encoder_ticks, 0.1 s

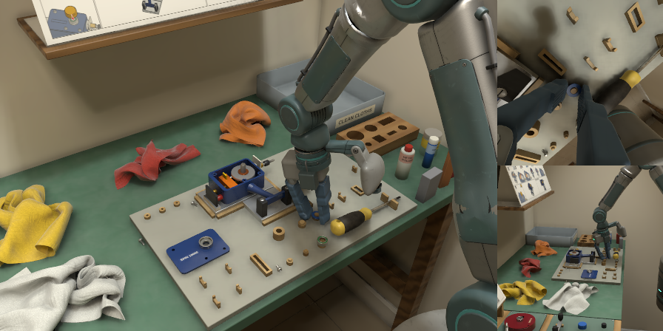R joints 15 30 118 -12 43 -119, 437 -147 29, -21 -9 -97, -89 -39 23, 22. Torso joints 113. Base. Camera 13 436 695, 59 -53 -60, -66 -75 0
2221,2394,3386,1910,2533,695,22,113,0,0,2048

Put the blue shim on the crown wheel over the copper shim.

2222,2391,3383,1911,2538,693,20,113,0,0,2048
